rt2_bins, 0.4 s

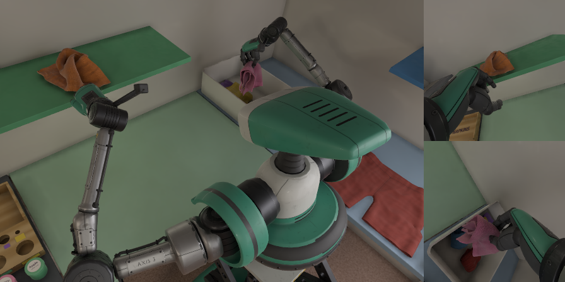R 566 -412 280, -6 -22 -97, 93 33 -13, 7, tips 13 38 123, 21 59 125, 4 61 125, -13 55 122, -28 56 109. L 515 273 420, 43 -26 -86, -90 -14 -41, 20, tips 15 -23 124, 15 -71 125, 7 -44 74, -10 -41 66, -22 -39 59. Base. Camera -160 515 1015, 48 -50 -72, -65 -76 9

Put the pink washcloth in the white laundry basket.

0 129 101 120 124 136 89 255 128 128 128 128 128 128 128 128 128 128 128 128 128 128 128 130 148 156 128 130 133 202 128 128 128 128 128 128 128 128 128 128 128 128 128 128 128 128 128 128
